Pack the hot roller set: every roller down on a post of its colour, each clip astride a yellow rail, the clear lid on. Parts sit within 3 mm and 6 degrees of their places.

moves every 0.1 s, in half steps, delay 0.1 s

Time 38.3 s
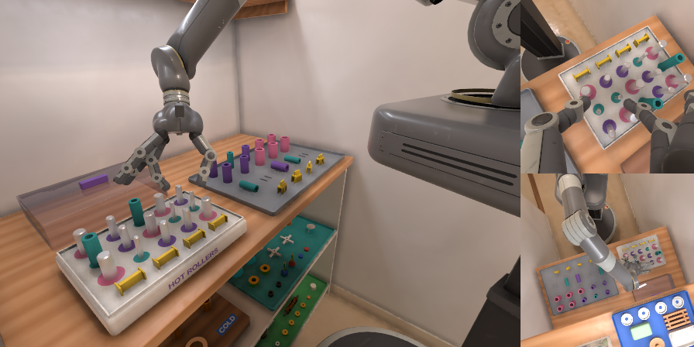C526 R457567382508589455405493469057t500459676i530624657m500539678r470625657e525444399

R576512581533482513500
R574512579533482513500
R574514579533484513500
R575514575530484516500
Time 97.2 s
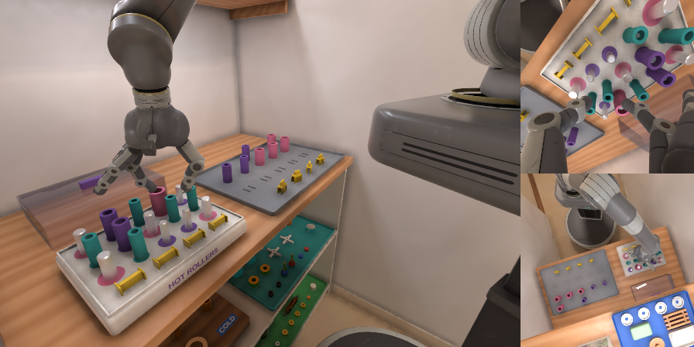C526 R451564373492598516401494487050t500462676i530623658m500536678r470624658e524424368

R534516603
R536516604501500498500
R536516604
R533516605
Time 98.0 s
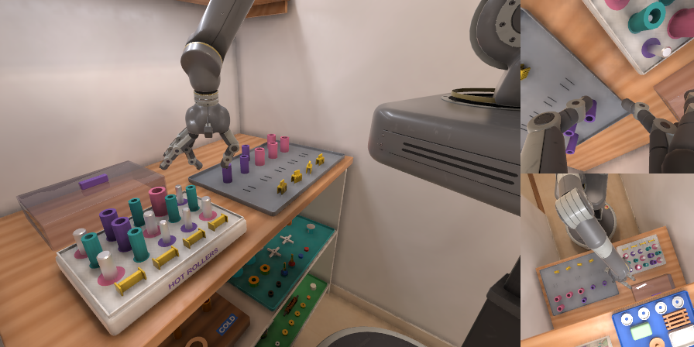C526 R466571420494598516401496487050t500462676i530624657m500536678r470625657e533429391

R527516581
R522514561
R510510531
R504506512
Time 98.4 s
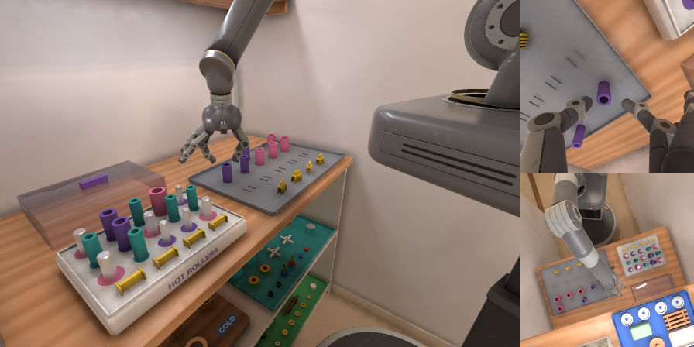C526 R471575436494599516401496487050t500462676i530624657m500536678r470625657e537434401

R501504503
hold
R500500500
hold
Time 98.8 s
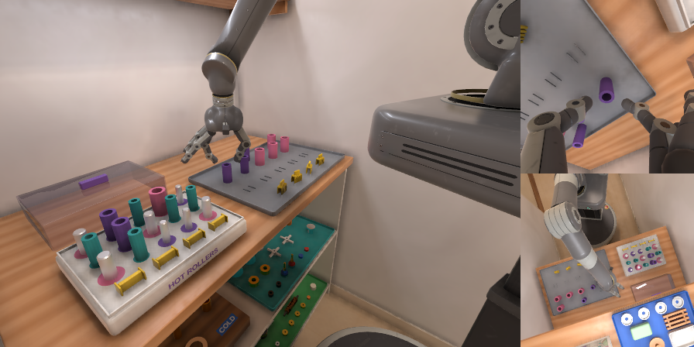C526 R472576439494598517401496487050t500462676i530624657m500536678r470625657e537435402

hold
R500512500t500505500m500495500
R500526500
R500532500m500495500
R500528500t500504500m500495500
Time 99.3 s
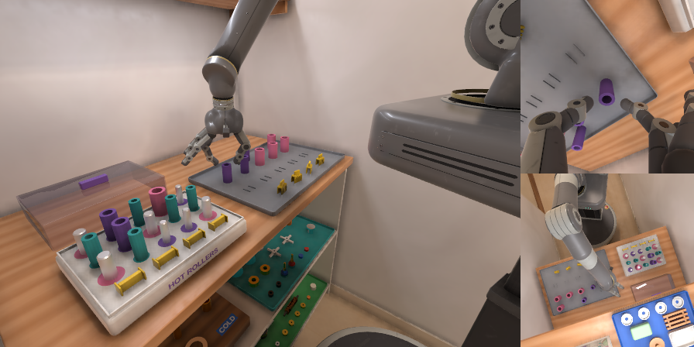C526 R472579439494598517401496487044t500465676i530624657m500532678r470625657e536437403

R500516500t500504500m500495500
R500504500t500504500m500495500
Rt500504500m500495500
Rt500504500m500495500
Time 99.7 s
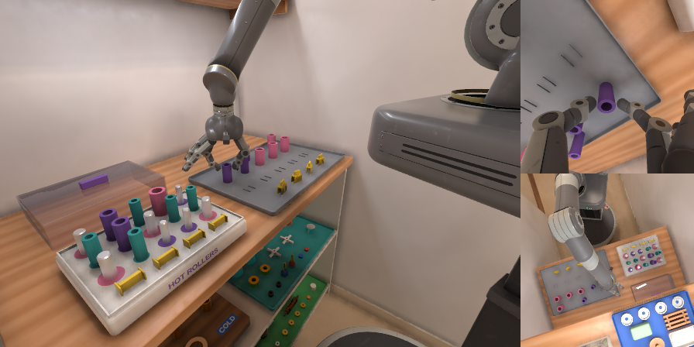C526 R472583439494598517401496487034t500469676i530624657m500527678r470625657e534439403

Rt500504500m500495500
Rt500504500m500495500
Rt500502500m500496499
Rt500506498i500496504m500489496r500495505
R500498500t500511496i500493506m500481492r500493506
R499488497t500513495i500493506m500480492r500493506
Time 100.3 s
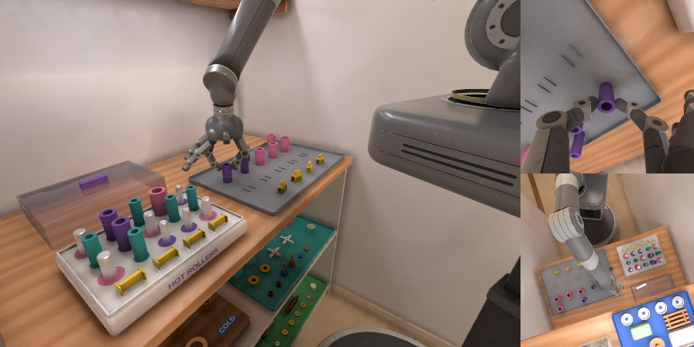C526 R472583439494598517401496487026t500473676i530624657m500522678r470624657e534439403

R496476492t500514496i500492506r500492506
R487462477t500513496i500492506m500480493r500492506
R475452454i500492506r500492506
R464450432i500492505r500492505
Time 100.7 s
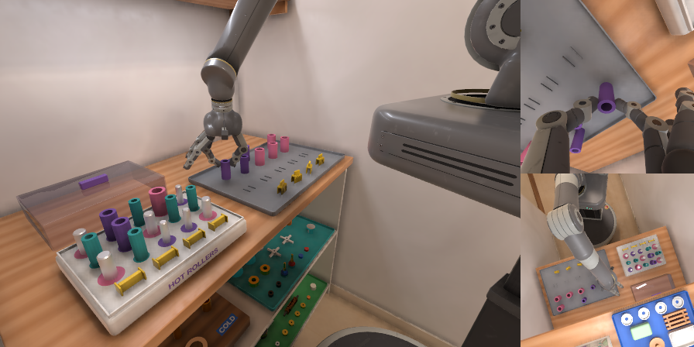C526 R471579438494598517401496487024t500474675i530616664m500521677r470616664e535436401

R455454416i500492505r500492505
R451458411i500492505r500493504
R450458410i500492505r500493504
R450458410
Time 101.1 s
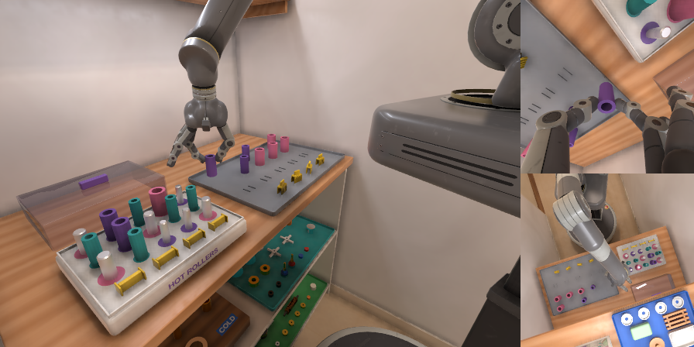C526 R463568422494598517401496487024t500474675i530606671m500521678r470606671e533429391

R451458411r500495502
R455464416
R459470426r500497501
R469486445r500496502
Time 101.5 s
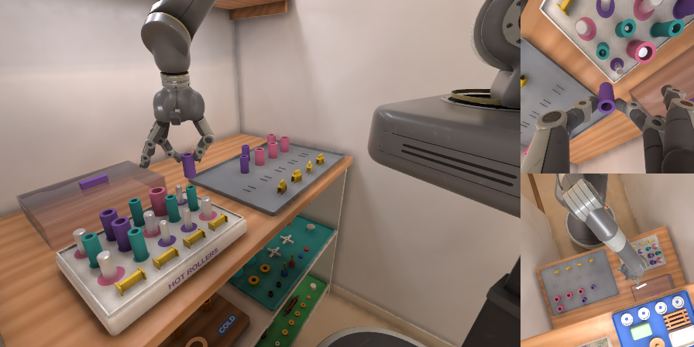C526 R451558401494598517401496487024t500474675i530599675m500521678r470598675e529426380

R481498468
R492504487
hold
hold
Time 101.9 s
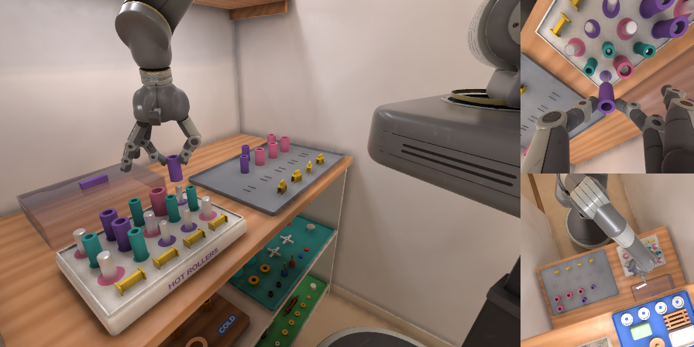C526 R446557392494598517401497487024t500474675i530599675m500521678r470595677e526426376

R502500501
hold
hold
hold
R501506498
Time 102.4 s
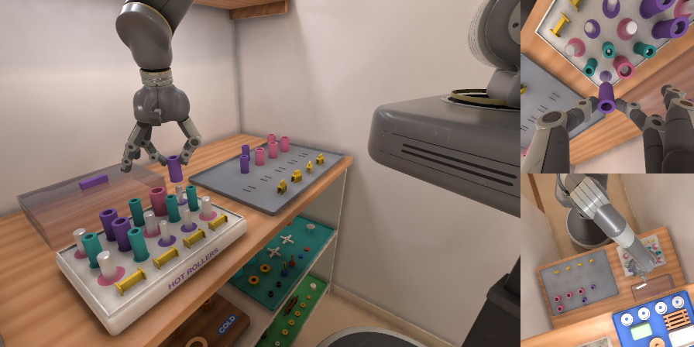C526 R446557392494598517401496487024t500474675i530599675m500521678r470594677e527426377

R501514498500498500500
R501522498
R500526500
R502536501
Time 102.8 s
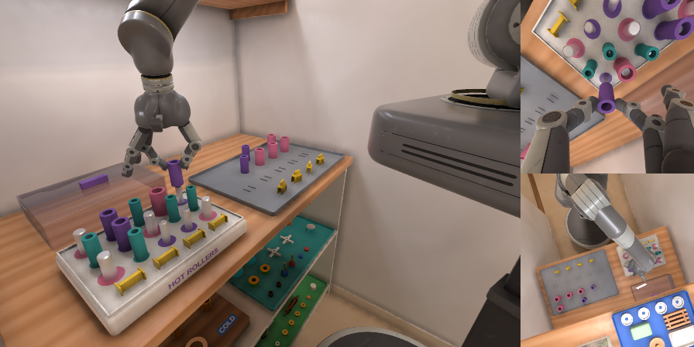C526 R446561392494598517401496486024t500474675i530599675m500521678r470594677e525428377

R502542501
R502546501
R500544500
R501532498
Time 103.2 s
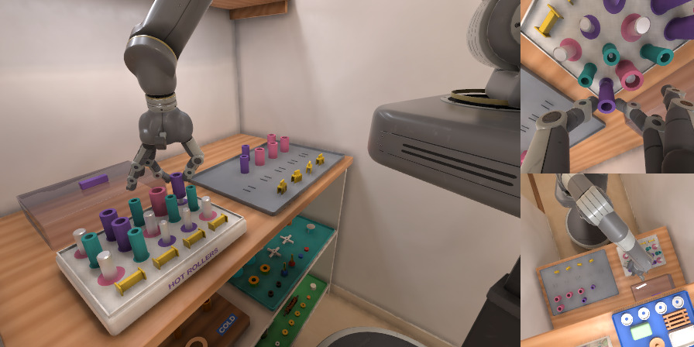C526 R447570392494598517401497487024t500474675i530599675m500521678r470594677e521432378

R500518500
hold
hold
hold
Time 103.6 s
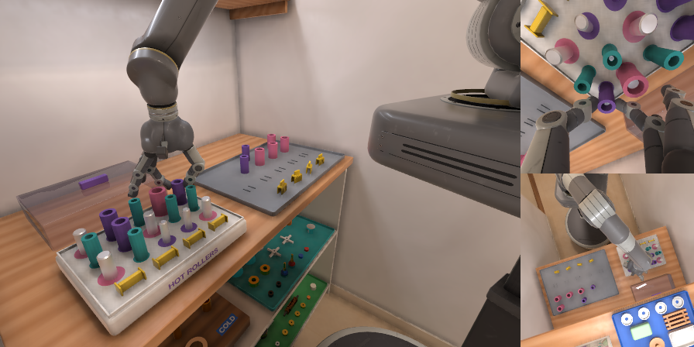C526 R446574392494598517401496486024t500474675i530599675m500521678r470594677e519435378

R501502498t500507498m500490497
Rt500499500m500499500
R500502500t500498500m500501500
R500500500t500497500m500502500
R502490501t500497500m500503500
R503474502t500492500i500507496m500510500r500509496
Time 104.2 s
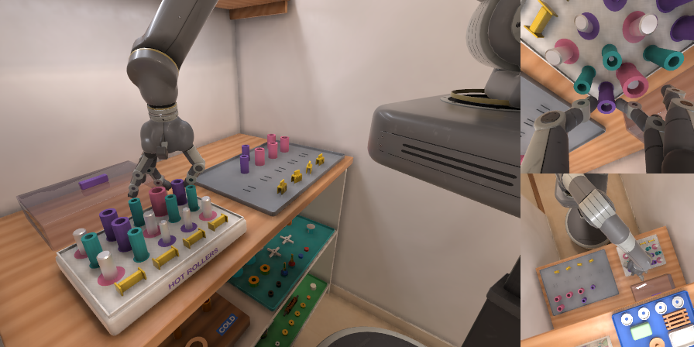C526 R446574392494598517401496486029t500471676i530599675m500524678r470594677e519435378

R510460514500502500500t500486500i500514491m500516500r500517491
R519458530t500489500i500515491m500513500r500518489e530474516
R533472551500504500500i500515490r500515490e534478528
R547490573500508500500i500513490r500514490
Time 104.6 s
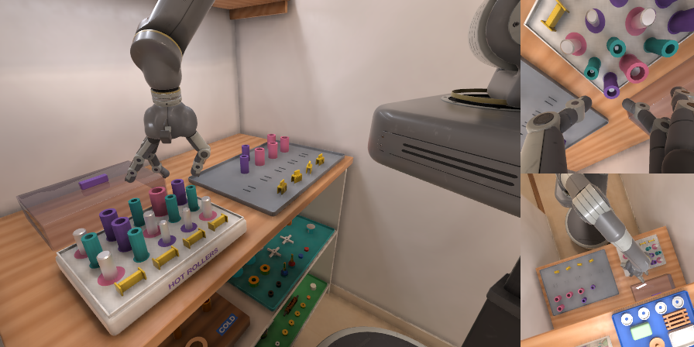C526 R449566397494598517401496487055t500460676i530613667m500538678r470611668e524430379

R557504587500508500500i500507494r500511491
R558508593500508500500i500505496r500507494
R560512594500510500500i500504496
R561512592500510500500r500502498
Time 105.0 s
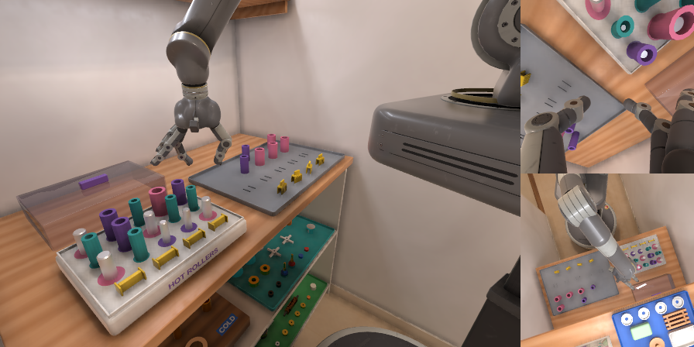C526 R460566413495598517400496493057t500459676i530621660m500539678r470622659e531428387

R561512592498508499500
R561512592500508500500
R560512594501508498500
R558510593501508498500
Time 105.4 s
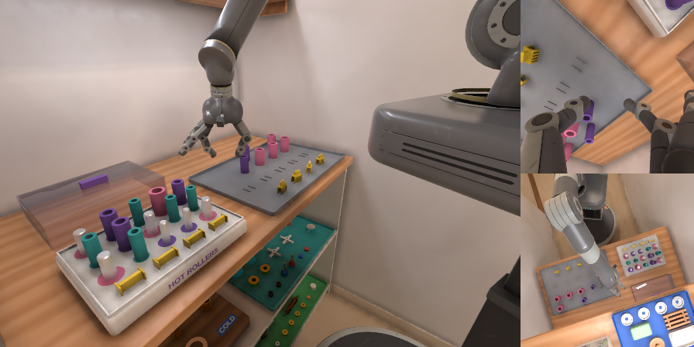C526 R475569436496598517400496500058t500458676i530624657m500539678r470624657e538429397

R558512593500510500500
R561512592500510500500
R561510592502508501500
R557512590500508500500
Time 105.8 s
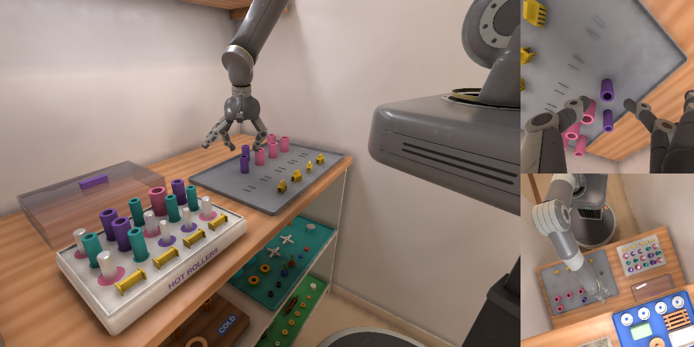C526 R488572457498598517400497507058t500458676i530625657m500539678r470624657e545432406

R551514581500508500500
R543514568500506500500
R530512542
R515508520502502501500
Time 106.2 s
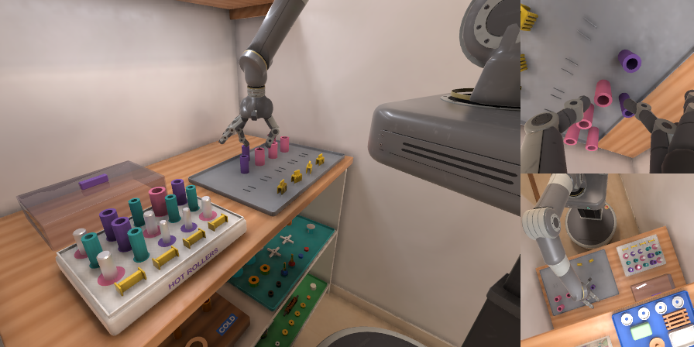C526 R498575473499599517401497512058t500458676i530625657m500539678r470624657e551437414

R504504508
hold
hold
hold
R500514500501500498500t500505500m500495500
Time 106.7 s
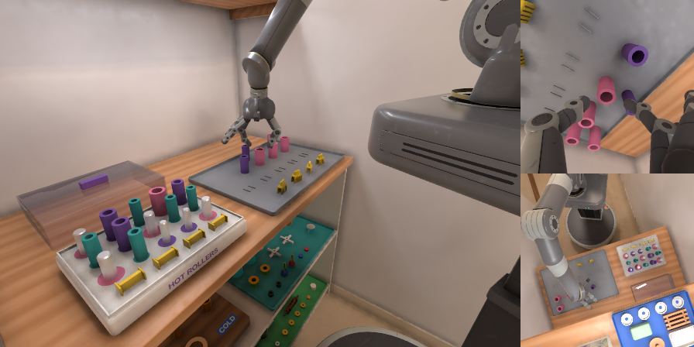C526 R499576475498598518401496513058t500458676i530625657m500539678r470624657e552438416

R500528500
R500532500m500494500
R502528501t500505500m500494500
R502516501t500505500m500494500
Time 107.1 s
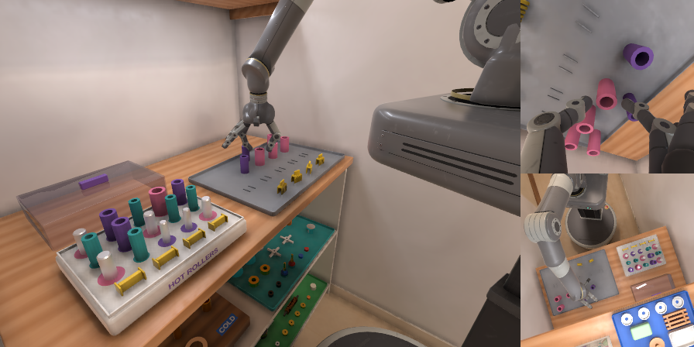C526 R499581475499598518401497513049t500462676i530625657m500535678r470624657e550441417

Rt500505500m500494500
Rt500505500m500494500
Rt500505500m500494500
Rt500505500m500494500
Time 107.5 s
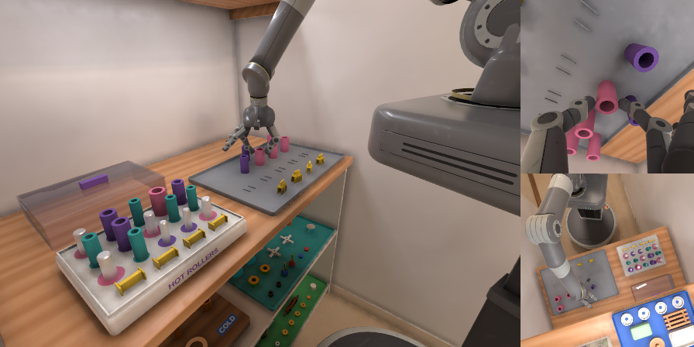C526 R499583475499598518401497513037t500467676i530625657m500528678r470624657e550443418

Rt500502499i500499501m500495498r500499501
Rt500507498i500495505m500487495r500496504
Rt500512496i500493506m500480492r500493506
R500498500t500513496i500493506m500480493r500492506
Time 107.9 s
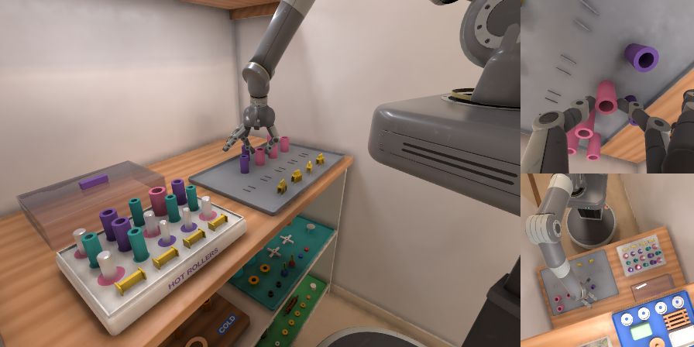C526 R499583475499598518401497513033t500469676i530623659m500525678r470623659e550443418

R500486500t500514496i500492506m500480493r500492506
R498470499i500492506r500492506
R499446497i500492506r500492505
R499426494i500492505r500492505
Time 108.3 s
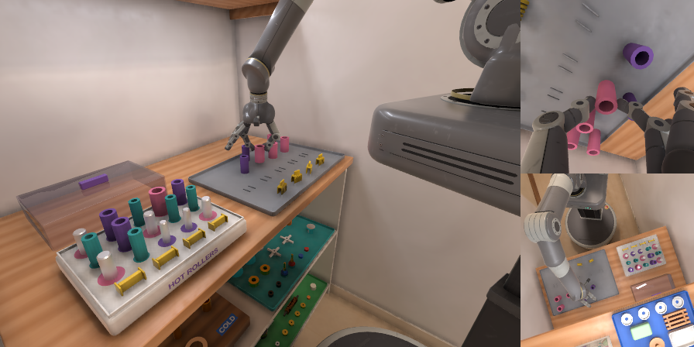C526 R499578475499598518401497513032t500469676i530613667m500525677r470612666e551441417

R492424480i500492505r500492505e521454473
R483434462i500494504r500492505
R469458435500498500500i500493504r500492505
R458476416i500496502r500492504
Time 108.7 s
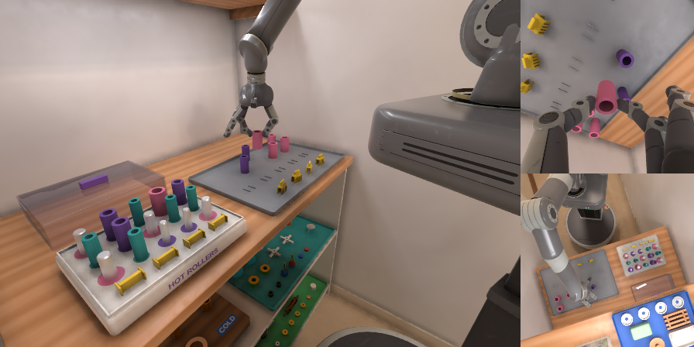C526 R496563469499598519401496513032t500469676i530604672m500525677r470603673e554431410

R454486404498498499500
R454488401498498499500i500498501
R454490401498498499500i500497501r500498501
R452490400500496500500
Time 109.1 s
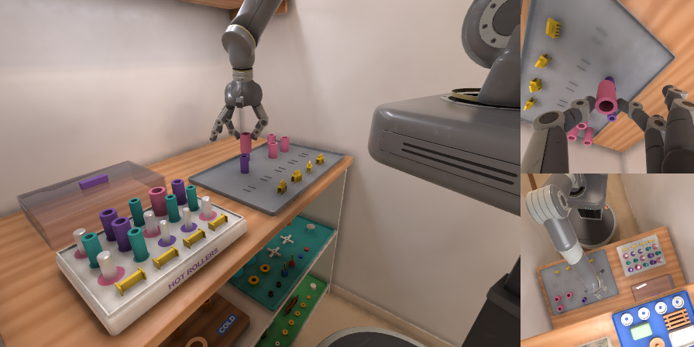C526 R487560448498598518401496511032t500469676i530600674m500525677r470596676e549424400

R452490400
R454490401498498499500i500497501r500499500
R454490401498498499500
R452490400500496500500
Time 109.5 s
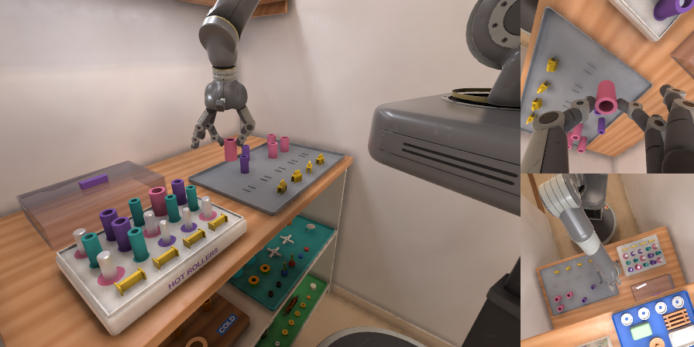C526 R476558426498598518400497509032t500469676i530596676m500525677r470594676e543420390

R452490400
R454490401498498499500
R454490401498496499500
R452490400e476502467
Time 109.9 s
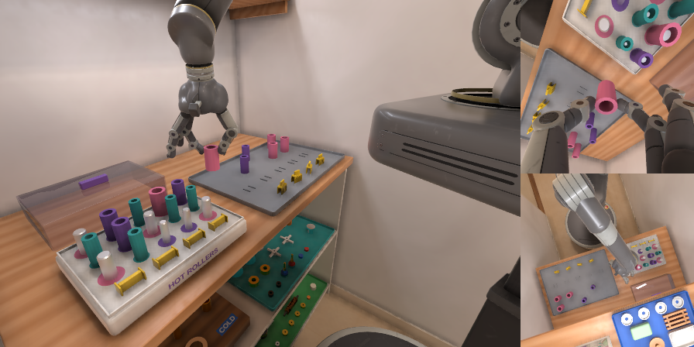C526 R466556404498598518400497507032t500469676i530595676m500525677r470594676e538419380

R452490400499498502500
R454490401499496502500
R454490401
R454490401500498500500
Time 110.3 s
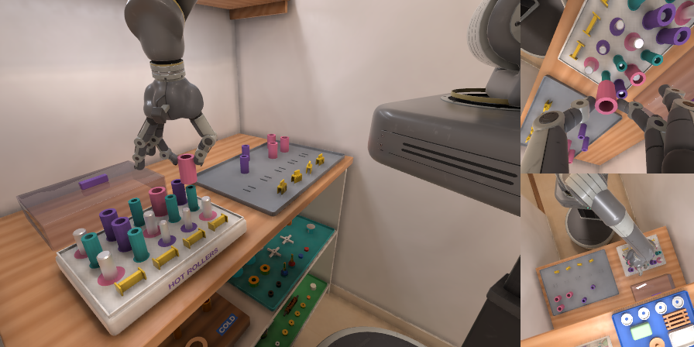C526 R456553381497598518400497504032t500469676i530595676m500525677r470594676e532419372

R454490401500498500500
R454490401500496500500
R452490400
R452490400500498500500
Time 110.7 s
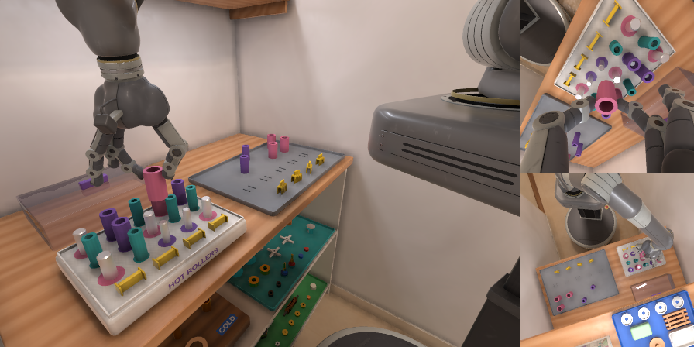C526 R447552362497598518400497503032t500469676i530595676m500525677r470594676e525422362

R454492401499496502500
R456494405499496502500
R465506420
R473520440
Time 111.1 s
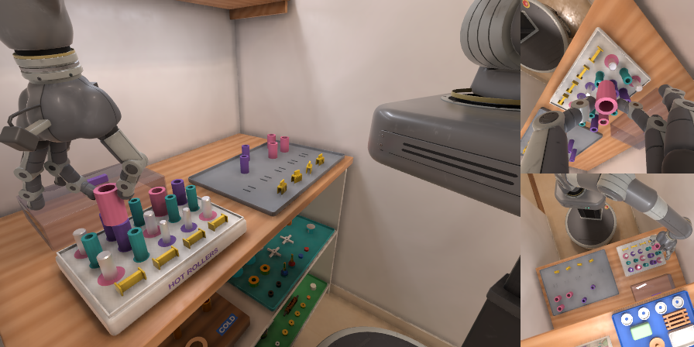C526 R436550338497598518400497501032t500469676i530595676m500525677r470594676e518428353

R482532466
R493536486
R499526497
R500510500
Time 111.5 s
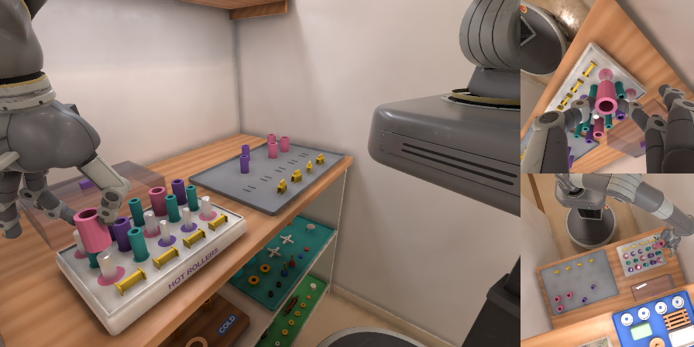C526 R433557331497598518400497500032t500469676i530595676m500525677r470594676e512434348

R500502500
hold
R502500501
Rt500514496m500481494
hold
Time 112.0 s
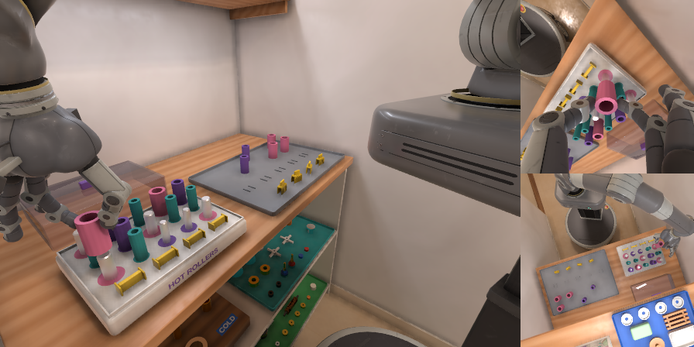C526 R432558331497598518400497500032t500469676i530595676m500525677r470594676e512434348

hold
R502504501499498497500
R501510503499498494500
R501518503
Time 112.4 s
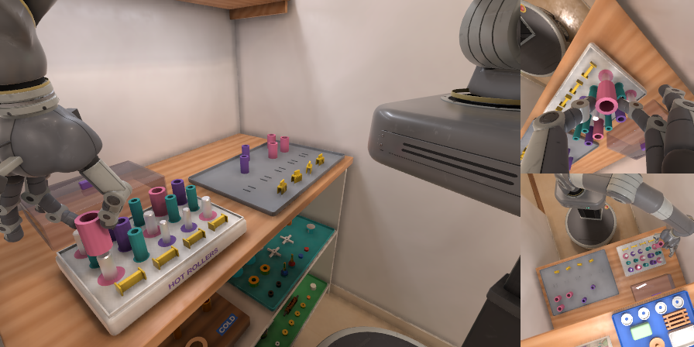C526 R433558331497598517400497500032t500470675i530595676m500525678r470594676e511435348

R499526502
R500534500
R500542500
R502548501500500500500
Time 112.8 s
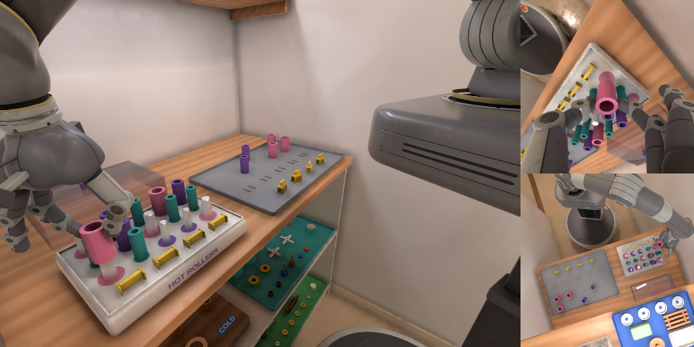C526 R433564332499599517400499499032t500470675i530595676m500525678r470594676e509438348

R502548501
R500534500500500500500
R500518500
R502506501
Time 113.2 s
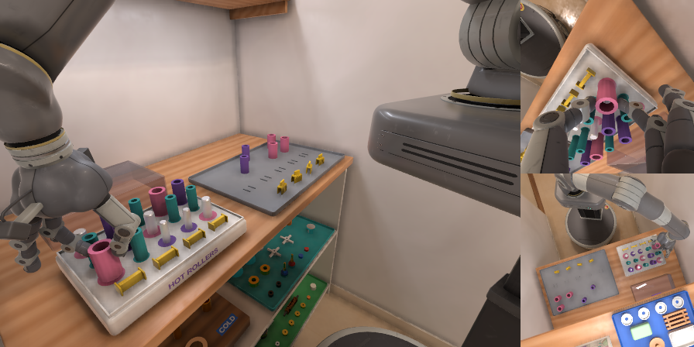C526 R433573332499599517400500499032t500470675i530595676m500525678r470594676e505444347

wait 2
R500502500
Rt500510497m500485495
Rt500503499m500495499
R500504500t500499500m500501500
